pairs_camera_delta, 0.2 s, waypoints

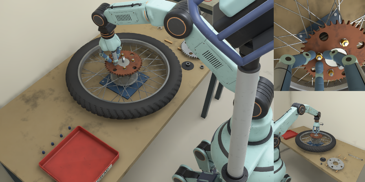R -108 -144 1371, 10 64 76, 99 3 -16, 19, tips 0 -18 146, 15 9 146, -15 9 147. Base. Camera 1083, -1 -66 -75

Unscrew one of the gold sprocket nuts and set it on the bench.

position x=+0 y=+3 z=+4 grip=+1 thumb thumb_x=+0 thumb_y=+0 thumb_z=+0 index index_x=+0 index_y=+0 index_z=+0 middle middle_x=+0 middle_y=+0 middle_z=+0 | base forward=+0 left=+0 turn_left=+0.0
